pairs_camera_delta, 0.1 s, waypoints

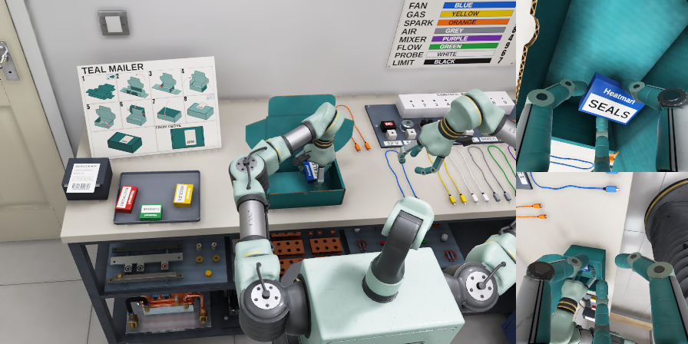R 418 -31 1328, -32 48 82, -39 72 -57, 40, tips 0 -28 147, 24 14 147, -24 14 146. L 175 7 1519, -6 63 77, -91 -35 21, 54, tips 0 37 146, 26 -15 146, -33 -19 146. Base. Camera 1977, 4 -68 -73

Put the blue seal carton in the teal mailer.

R: position x=+0 y=+0 z=+0 rotation rx=+0.0 ry=+0.0 rz=+0.0 thumb thumb_x=+0 thumb_y=+1 thumb_z=+0 index index_x=+0 index_y=+0 index_z=+0 middle middle_x=+1 middle_y=+0 middle_z=+0 | L: position x=-2 y=+24 z=+25 rotation rx=+0.1 ry=+0.0 rz=-0.1 grip=-16 thumb thumb_x=-1 thumb_y=-12 thumb_z=-3 index index_x=-4 index_y=+2 index_z=-2 middle middle_x=+12 middle_y=+14 middle_z=-5 | base forward=+0 left=+0 turn_left=+0.0
